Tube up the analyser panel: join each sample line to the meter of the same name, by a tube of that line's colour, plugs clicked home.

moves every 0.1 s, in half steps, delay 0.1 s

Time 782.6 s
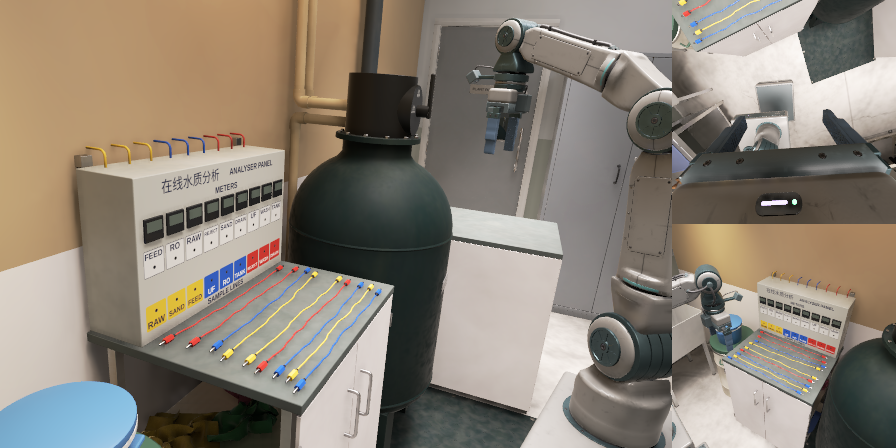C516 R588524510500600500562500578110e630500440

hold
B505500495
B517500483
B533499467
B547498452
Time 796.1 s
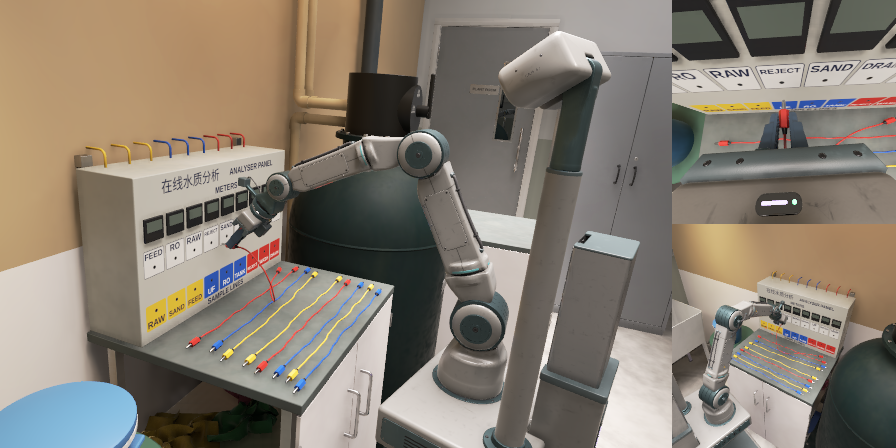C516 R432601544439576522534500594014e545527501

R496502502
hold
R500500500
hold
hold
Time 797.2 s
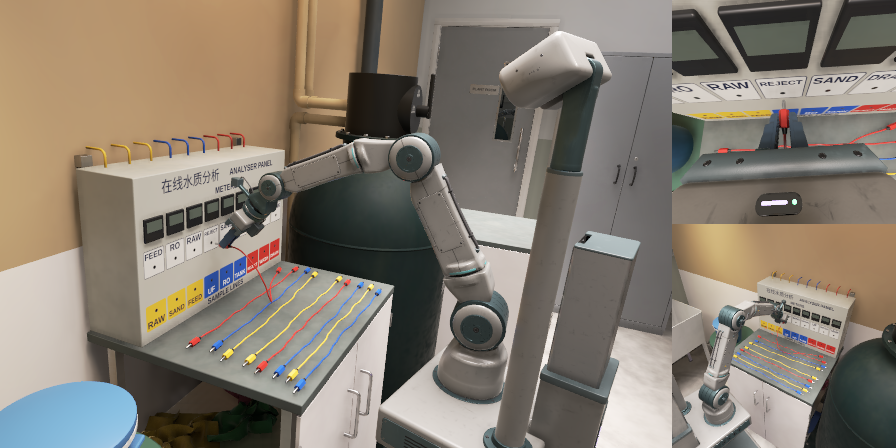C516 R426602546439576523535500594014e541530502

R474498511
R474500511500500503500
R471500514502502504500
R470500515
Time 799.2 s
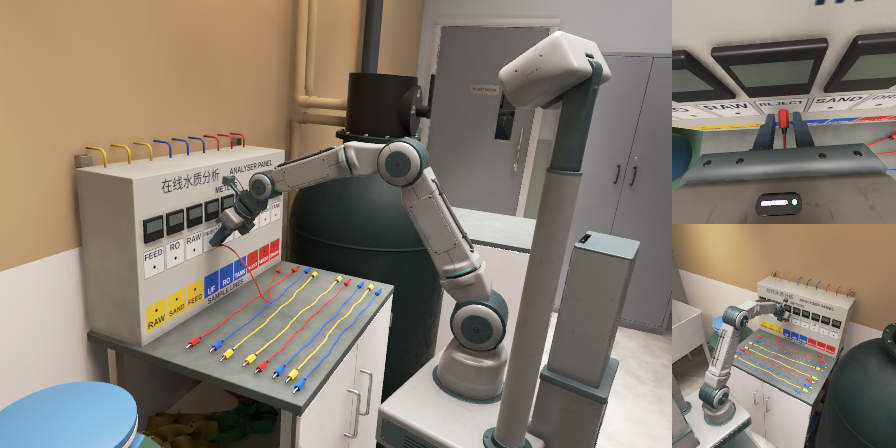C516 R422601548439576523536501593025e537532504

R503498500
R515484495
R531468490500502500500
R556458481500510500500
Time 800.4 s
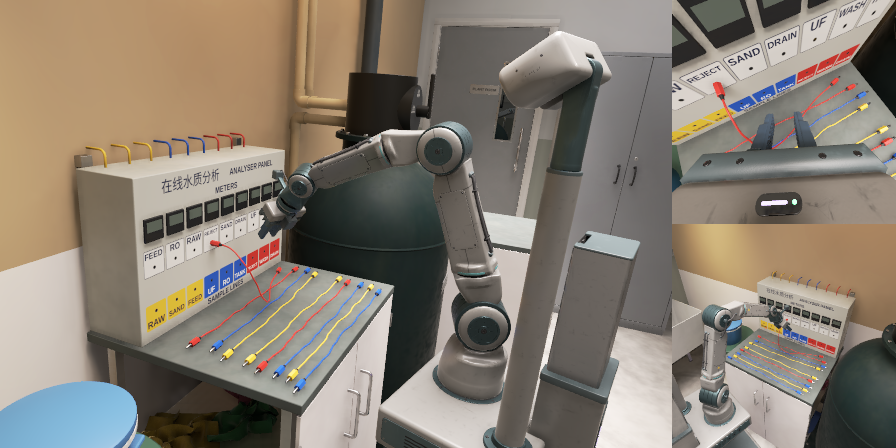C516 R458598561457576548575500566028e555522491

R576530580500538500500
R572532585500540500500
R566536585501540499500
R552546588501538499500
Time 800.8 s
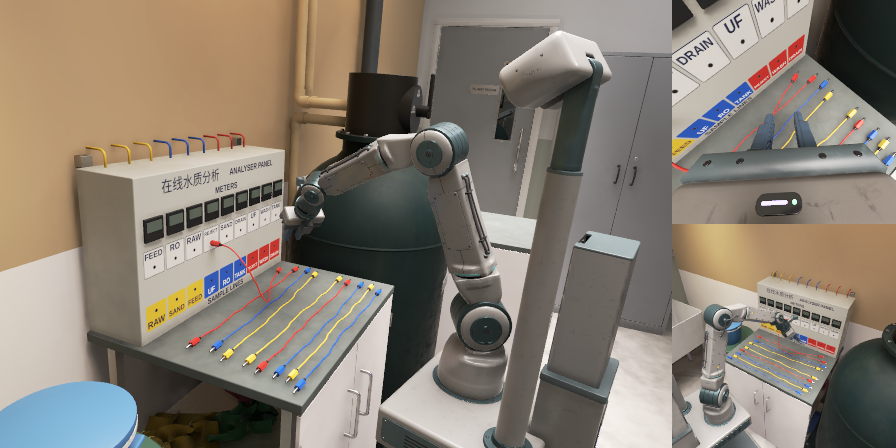C516 R473605579472576558591501542028e550524492

R535554589500536500500
R510564587500532500500
R489568583500528500500
R466570572500520500500
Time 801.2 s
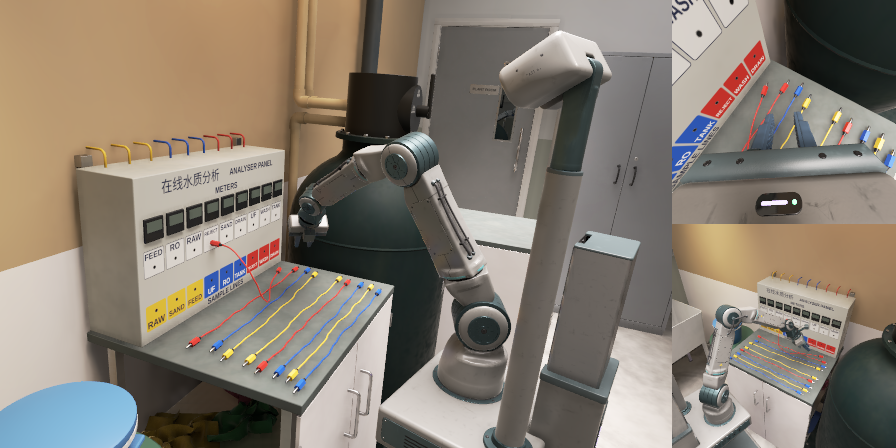C516 R476618597487577563598500520028e534533499

R453570563500516500500
R442568555500512500500
R440564548501508499500
R452550537501506501500
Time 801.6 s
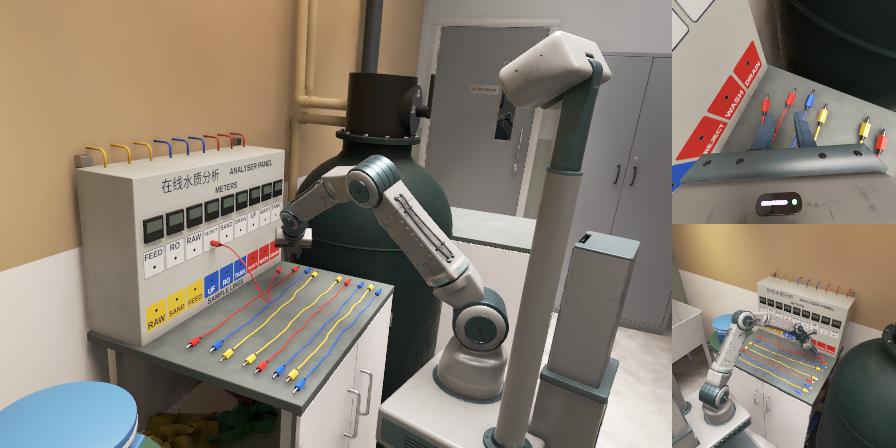C516 R465632609493577564599500511028e518549509

R466536526501504501500
R481518515
R490508507500500500500
hold
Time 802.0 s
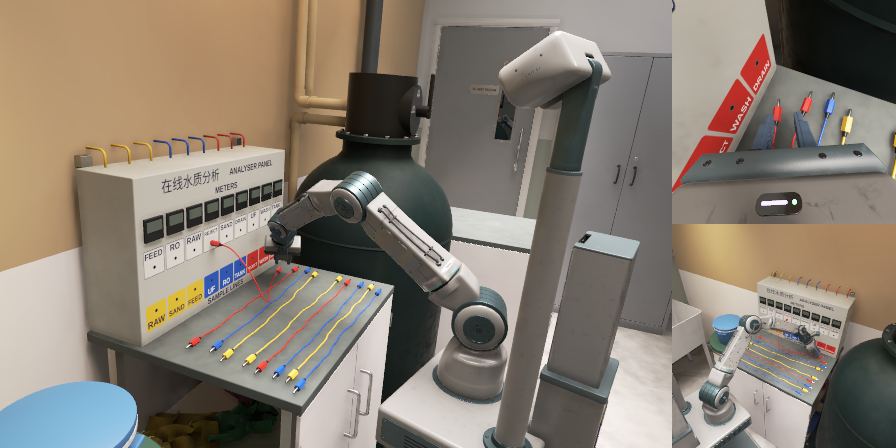C516 R460638613494577564600500509028e514556513

R500500500
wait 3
R500500500
hold
hold
R489514506
R478526512
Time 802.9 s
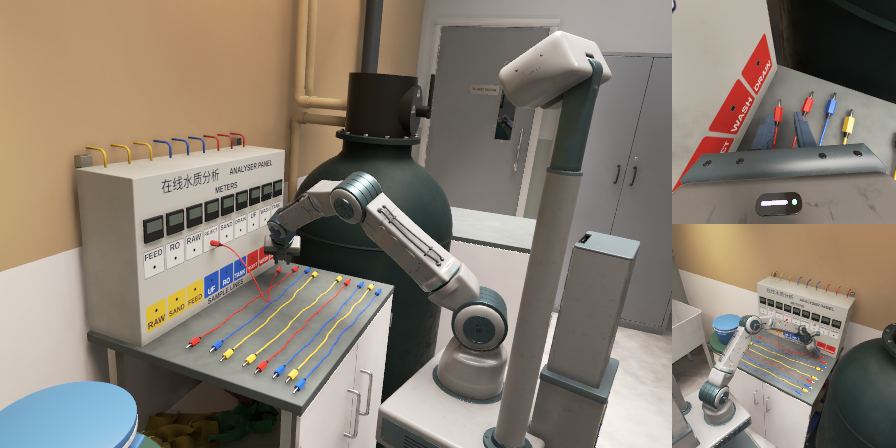C516 R459638613494577564600500509028e513557513

R481536515
R494532516
R502528513
R500522511
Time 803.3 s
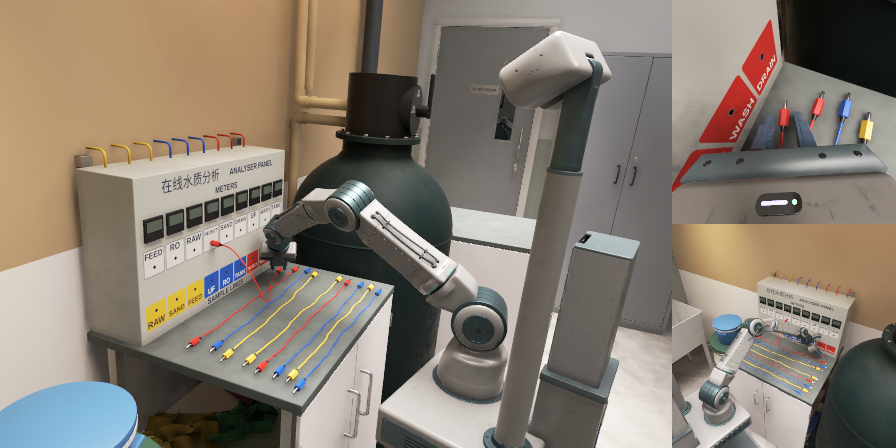C516 R457645616494577564600500509028e510563516

R500512506
hold
hold
R500500500500500500472
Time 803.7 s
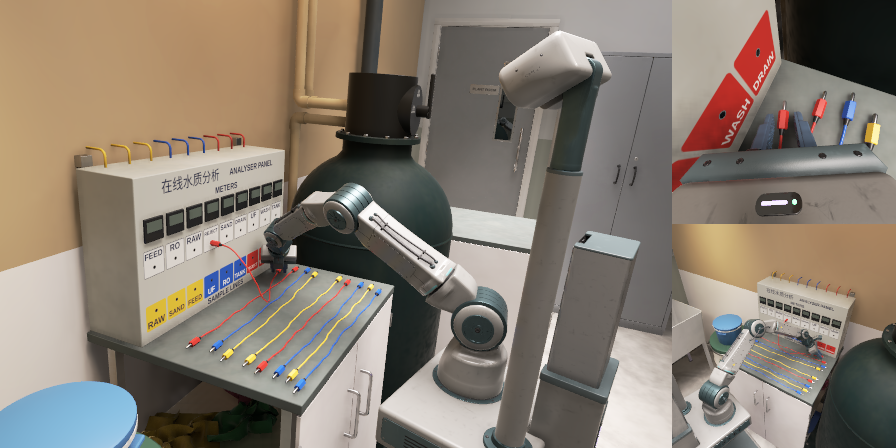C516 R457647617494577564600500509028e510564517

hold
hold
hold
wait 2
R508480497
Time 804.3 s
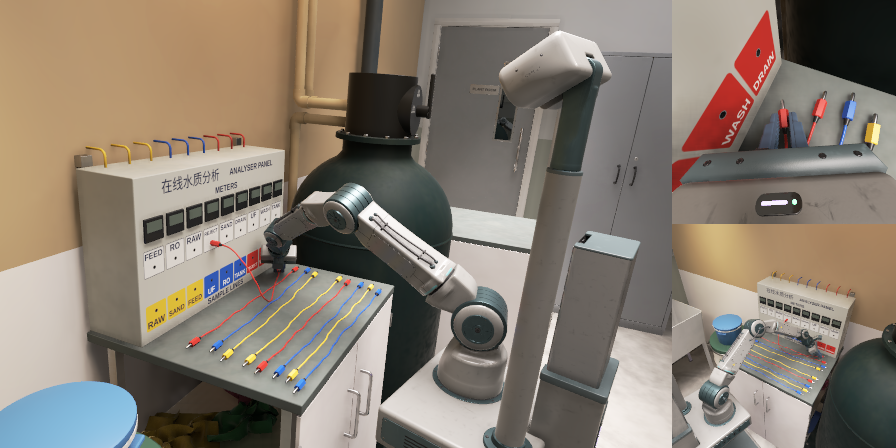C516 R457647617494577564600500509014e510564517

R519458488500496500500
R538438473500486500500
R556436456500476500500
R563438446500468500500
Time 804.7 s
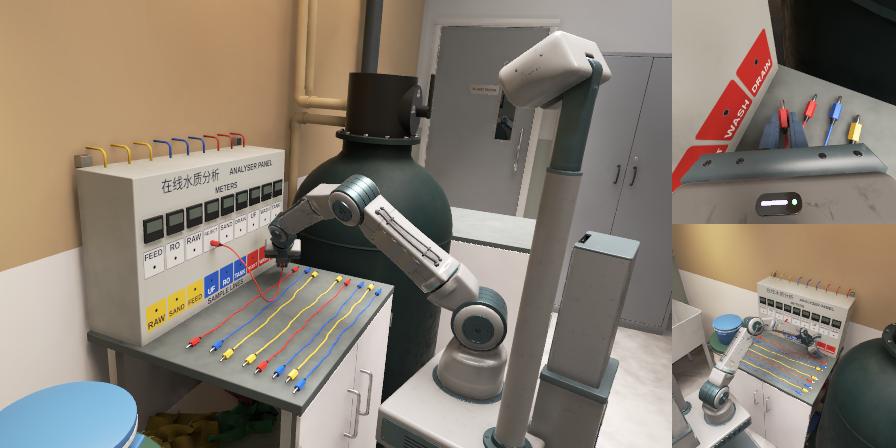C516 R462638613490576564599500515014e518550512

R563446443499462499500
R556456445499460499500
R544464448499460499500
R529470453499460499500
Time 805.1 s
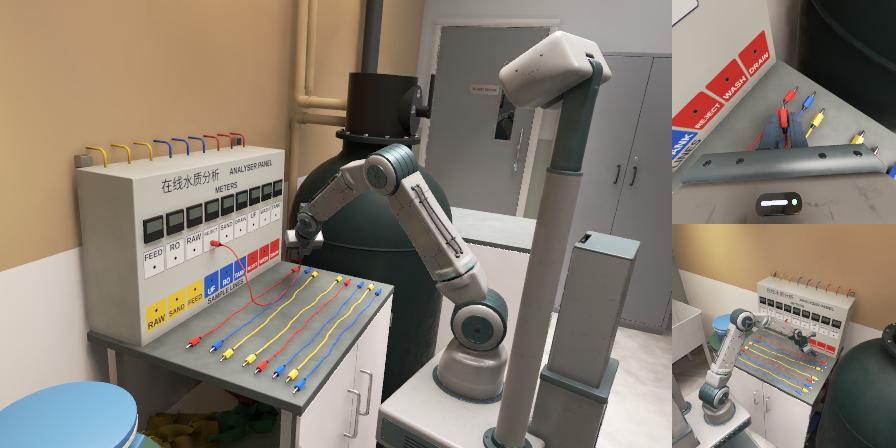C516 R475627602473576559591500541014e539533509

R517476458500460500500
R504482463499460501500
R493488466497460500500
R479494473499458499500
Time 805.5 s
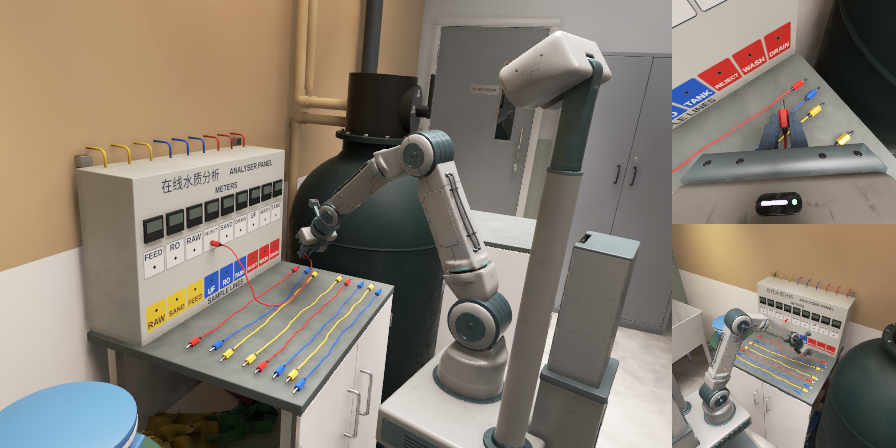C516 R478622593458577549576500565014e556527515

R466502477500458500500
R450512481500460500500
R436518487499460501500
R418524501499466501500
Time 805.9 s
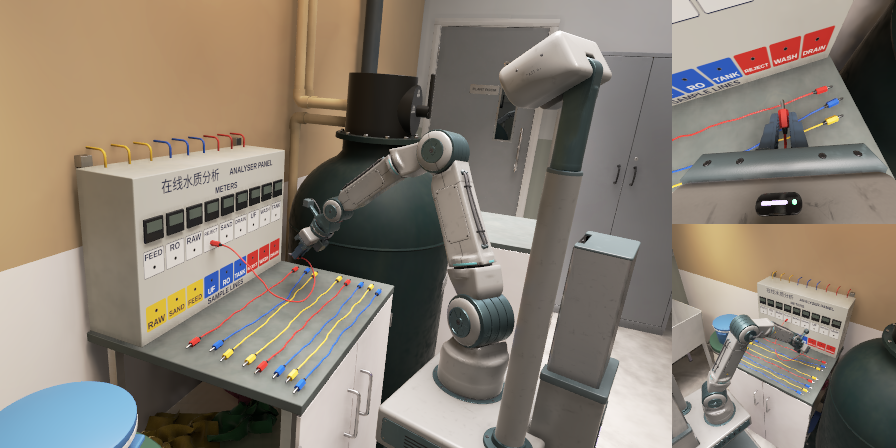C516 R470623589446577535554499584014e562531528

R410528515499476501500
R420526519500486500500
R444520517
R471508511
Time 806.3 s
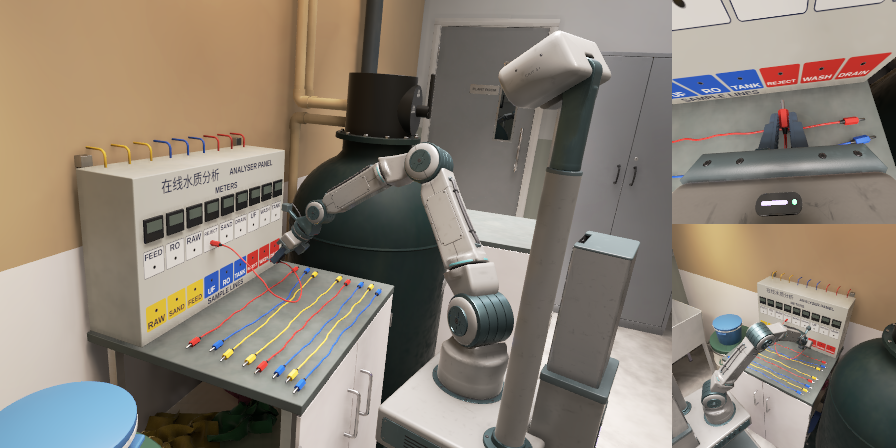C516 R454628592442577526540500592014e555540539

R487504505
R497502503
R499500501
hold
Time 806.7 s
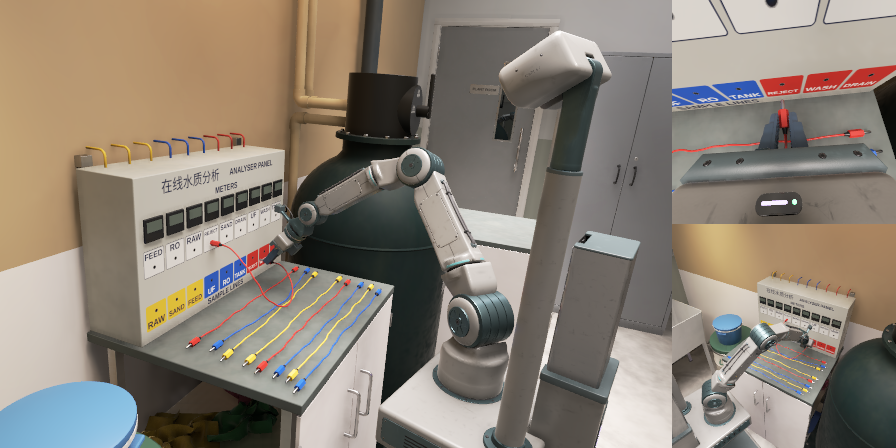C516 R451629593441577526540500591014e553542540

hold
hold
hold
hold
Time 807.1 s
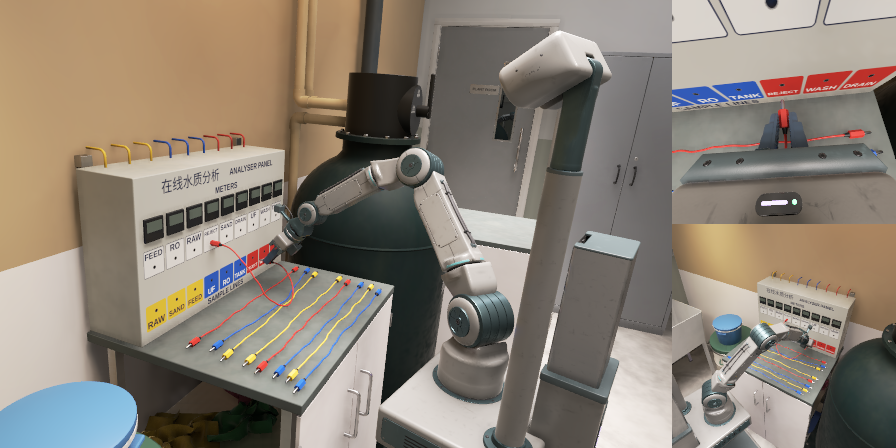C516 R451629593441577526540500591014e553542540

hold
hold
hold
R490500505
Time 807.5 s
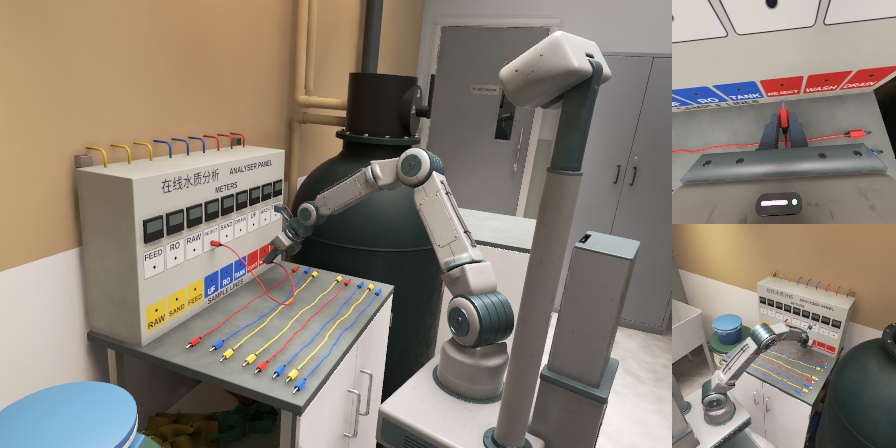C516 R451629593441577526540500591014e553542540

R482500511
R477502514
R478500512
R478500509
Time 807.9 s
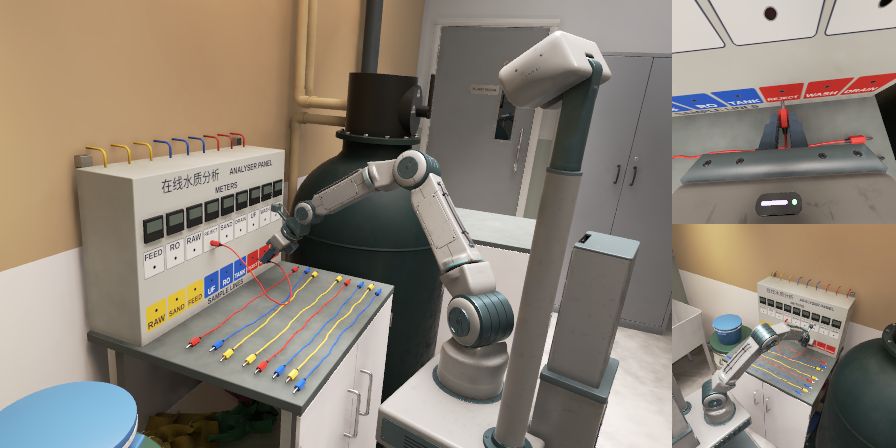C516 R447629595441577526540500591014e550544541

R479498508501500501500
R478498509
R476498508500500503500
R469498510502498504500
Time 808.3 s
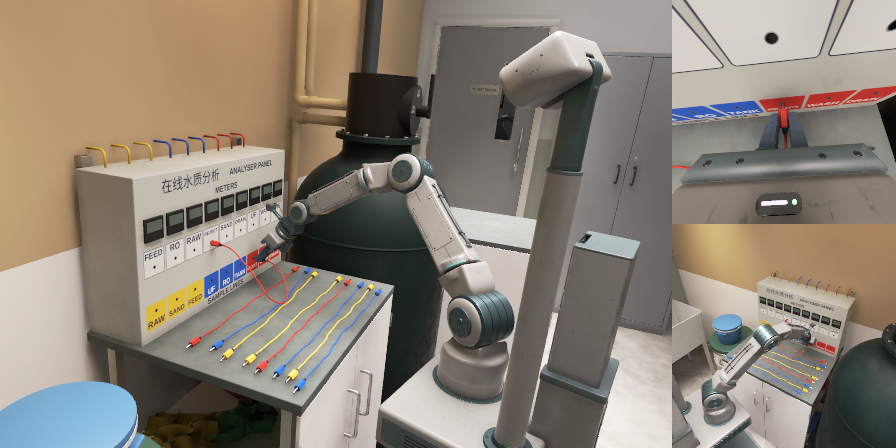C516 R443629596442577526540500591014e547547542

R466498510503498506500
R464498510505500507500
R464498510
R468496508503500508500
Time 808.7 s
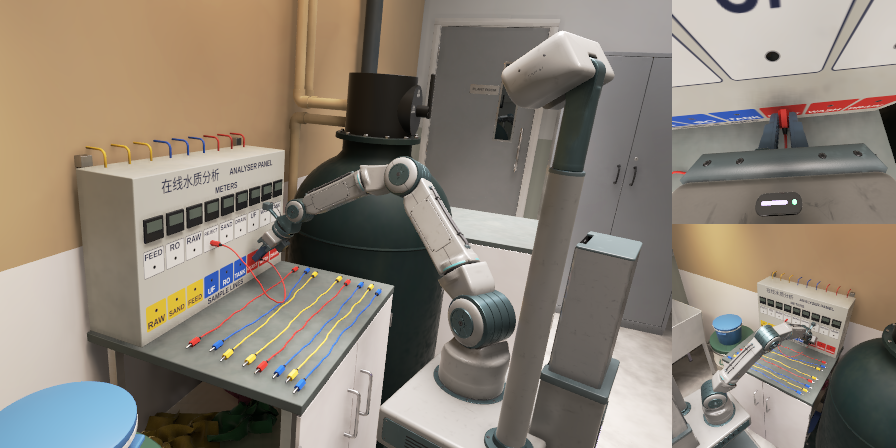C516 R441629597442577526540500592014e545548543

R469496507
R479498505
R489498503503500506500
R496498502500500503500
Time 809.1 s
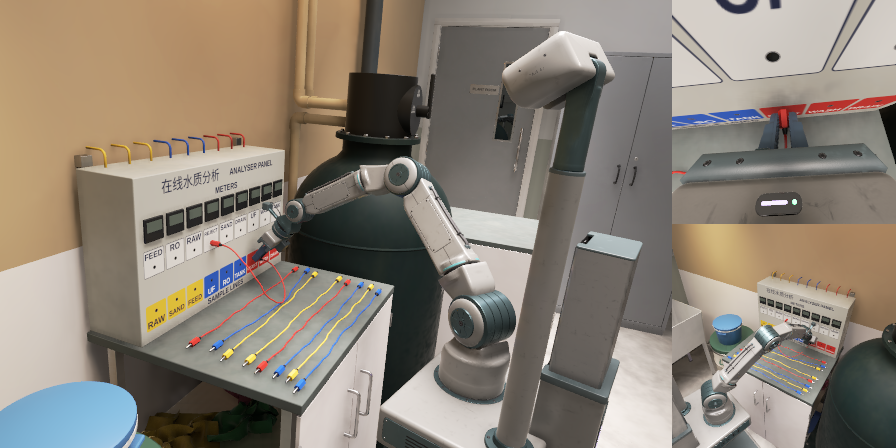C516 R441629597441577526540500592014e546548543

R501500501
R503500500
R501500499500502500500
R501500501
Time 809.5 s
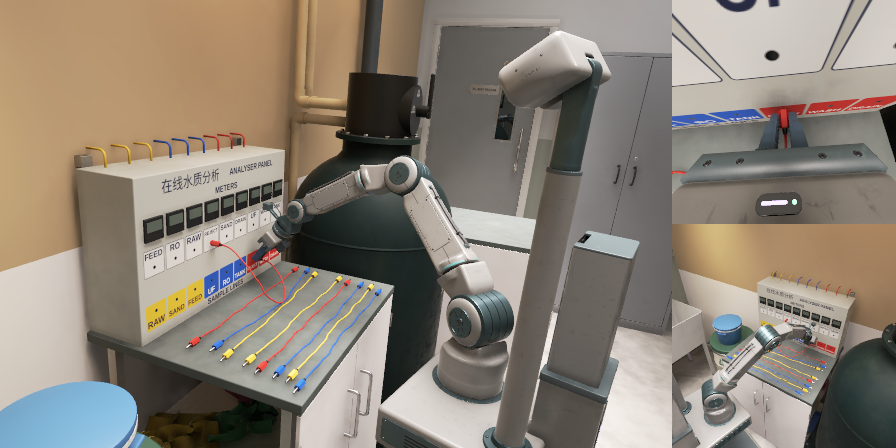C516 R441629597441577525540500592014e546547543

hold
R503500503500500500511
hold
hold
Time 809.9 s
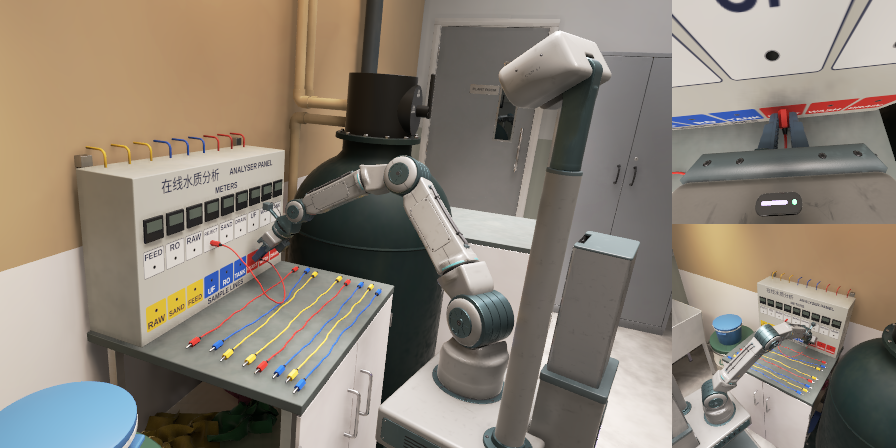C516 R442630598441577526540500591025e547547543

hold
R500496494
R511484491
R525466488
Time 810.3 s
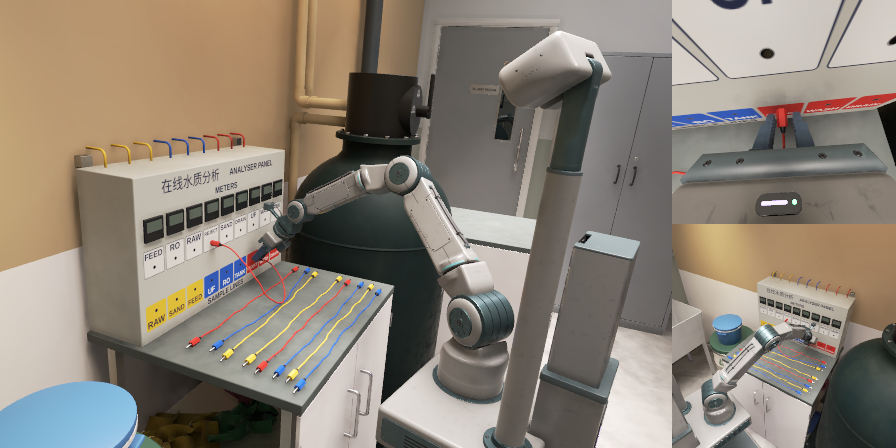C516 R442629597441577526541500591025e547547542

R543442483500504500500
R556428475500508500500
R562420470500512500500e556438445
R565420473500514500500e554442438
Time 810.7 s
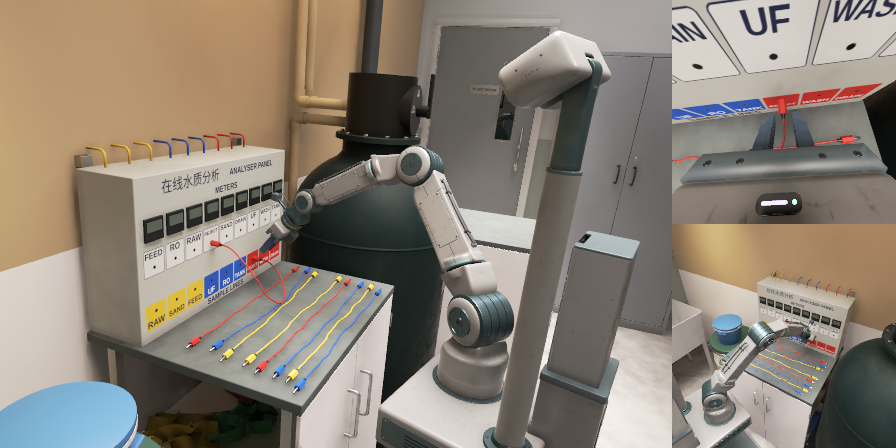C516 R451617593442577528544500590025e557535533

R567426480500522500500
R566436487500530500500
R558456496499536499500
R551476506499538499500
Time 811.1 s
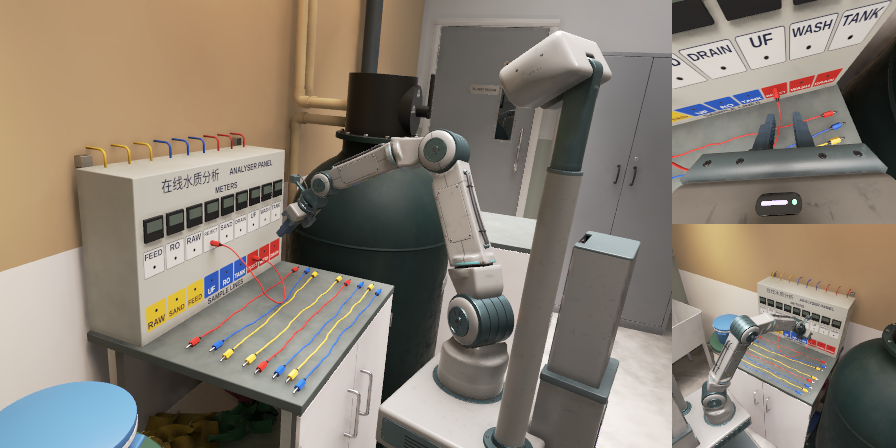C516 R464603589447576537556500583025e563527521

R543492512500538500500
R537498515500538500500
R535506518500538500500
R531508520500538500500
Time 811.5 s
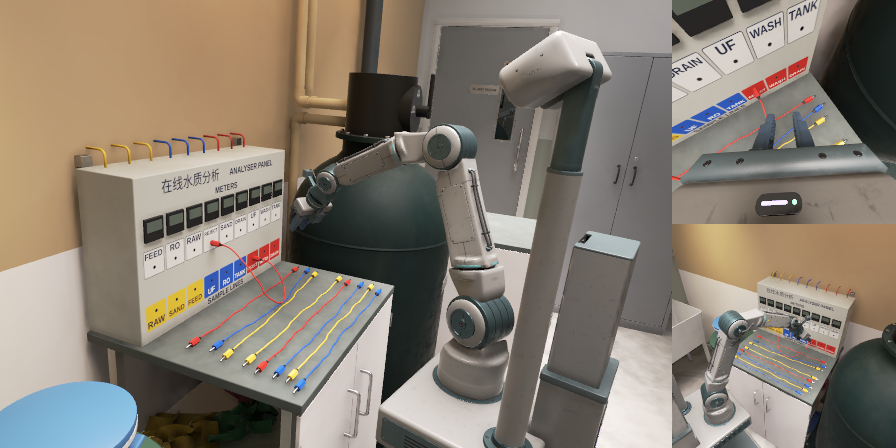C516 R474600592460577550579501562025e561523510

R529512521500538500500
R526514521501538499500
R525518523501540499500
R522520523500540500500
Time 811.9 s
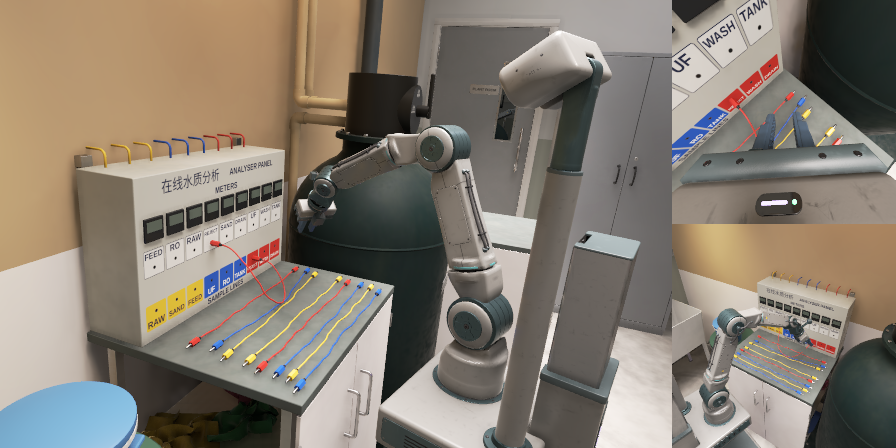C516 R480603596475577559592500538025e556525508

R519522523500538500500
R518526525500538500500
R514530523500538500500
R510536528500538500500
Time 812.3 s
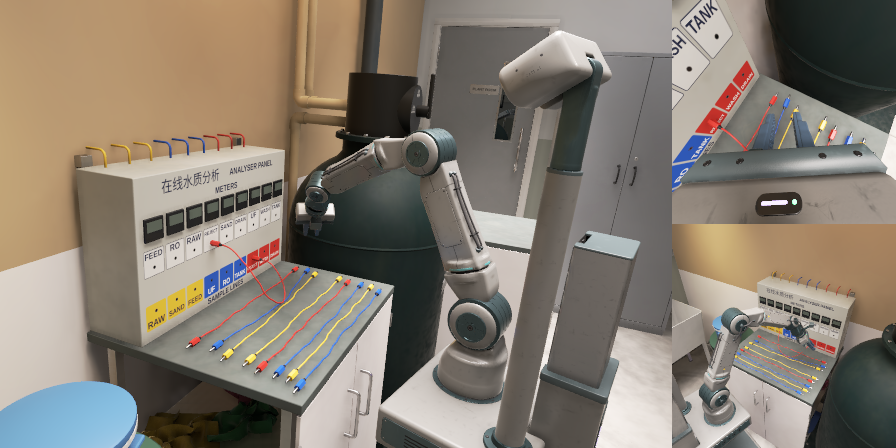C516 R484608601493577564599500511025e547528510

R503544530500538500500
R494552533500538500500
R480564536501536499500
R466576540501534499500
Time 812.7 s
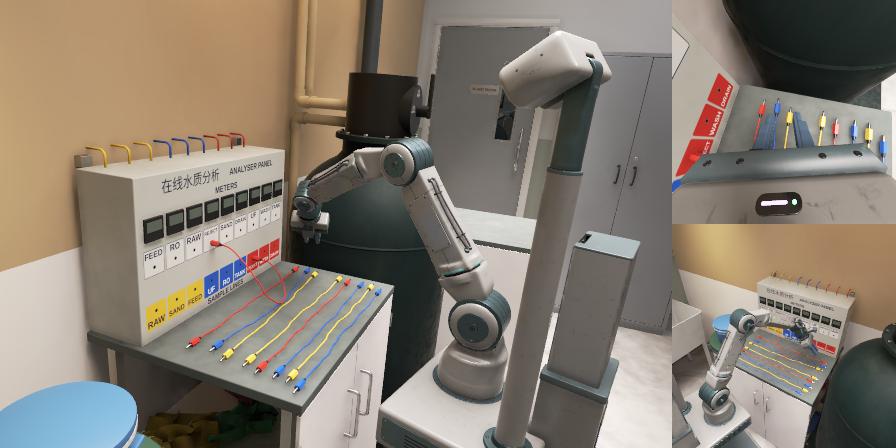C516 R483618608510577563599500484025e534538516

R456580539500526500500
R452576535500518500500e441582546
R460558526500512500500
R470542518500508500500
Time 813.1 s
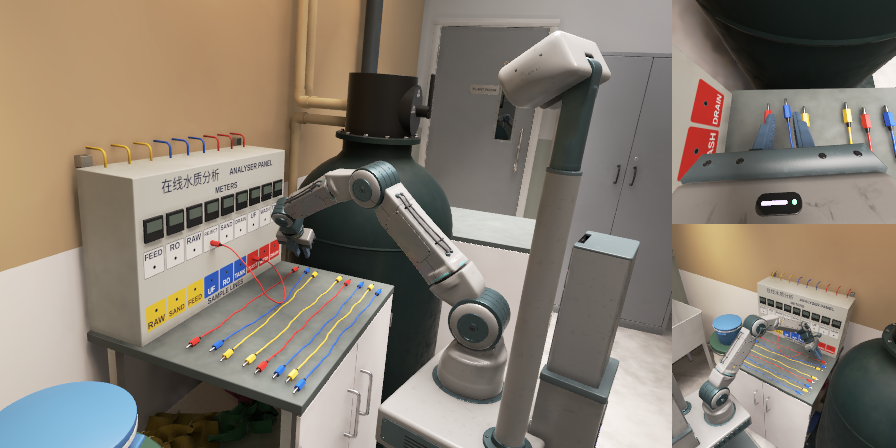C516 R474634615522577560594500467025e521555526

R483522509
R493510505
R497502503501500501500
hold
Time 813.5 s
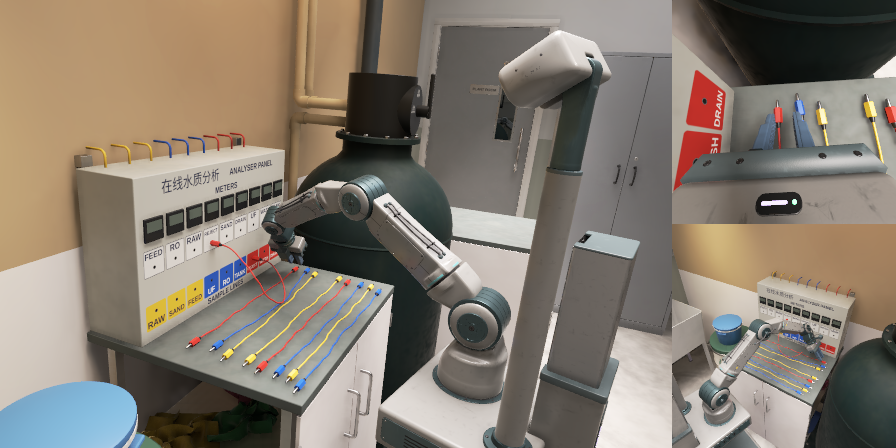C516 R471638617523577560593500464025e518559527

hold
hold
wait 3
R495514506
R491528513
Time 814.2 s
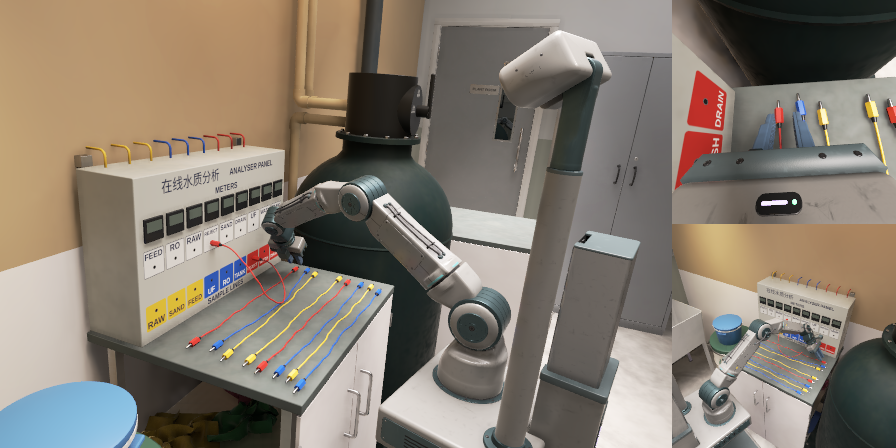C516 R471639617523577560593500464025e518560528

R492534517
R496528516
R502522513
R502518510
